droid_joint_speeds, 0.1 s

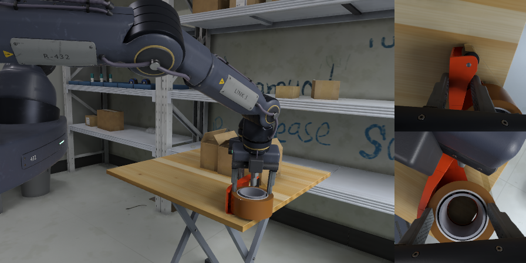R joints -9 93 28 35 -39 55 -49, 640 94 630, 6 30 -95, 98 -20 0, 79. L joints 9 81 19 44 -45 61 -115, 652 185 617, 0 0 -100, 73 -68 0, 31. Torso joints 410. Camera 426 -624 905, 9 98 -18, 100 -9 3

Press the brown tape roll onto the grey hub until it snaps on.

[-0.02, -0.15, 0.00, 0.12, 0.02, 0.04, 0.07, 0.28, 0.00, 0.00, 0.00, 0.00, 0.00, 0.00, 0.00, 1.00, 0.000]
